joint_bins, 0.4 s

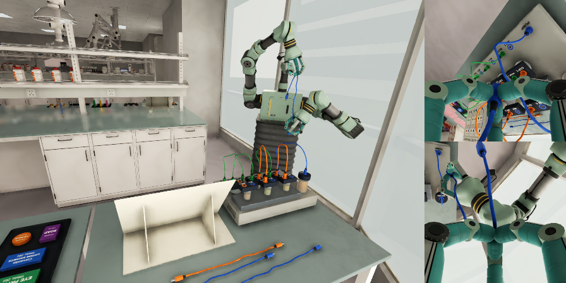R joints 141 6 -98 57 -67 123 91, 394 59 645, -14 39 -91, -30 86 41, 0, tips 0 -9 133, 6 4 133, -6 3 133. L joints 73 33 -48 120 -130 116 153, 445 57 328, 14 -50 -86, -30 80 -52, 8, tips 0 12 131, 9 -6 132, -11 -7 132. Torso joints 417. Base. Camera 1670 -46 658, -91 -26 -33, -29 96 4

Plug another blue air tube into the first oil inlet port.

128 128 128 128 128 128 128 23 128 128 128 128 128 128 128 128 128 128 128 128 128 128 128 128 0 128 128 128 128 128 128 128 128 128 128 140 64 174
